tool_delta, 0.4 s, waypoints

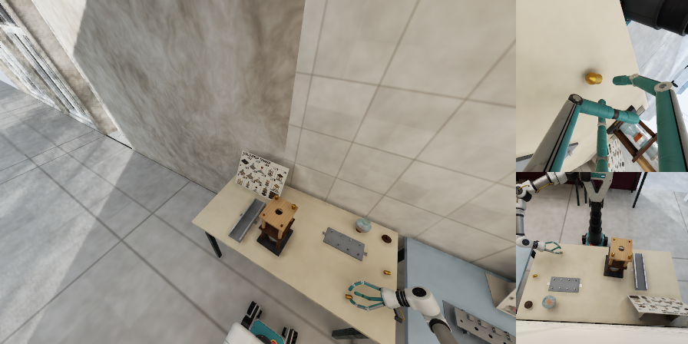R 490 1102 171, -69 71 15, -69 -71 15, 59, tips 0 53 154, 23 13 199, -24 13 199. Base. Camera 1147, 0 71 70, 100 1 0

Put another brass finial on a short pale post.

R499475526501502499501t500500500i500499500m500500500 B500500500
